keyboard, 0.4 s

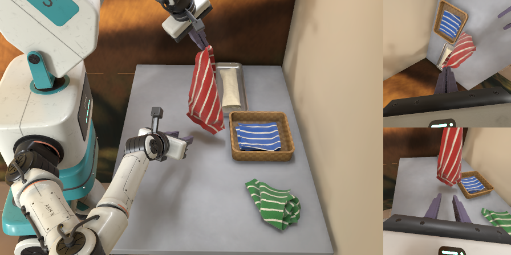R -26 782 788, 35 58 73, 90 0 -43, 36. L 32 568 961, 30 84 46, -71 52 -47, 2. Base. Camera 938, 0 68 73, 100 0 0

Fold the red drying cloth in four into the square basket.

L> d1 f2 s3 k7 q14 l4
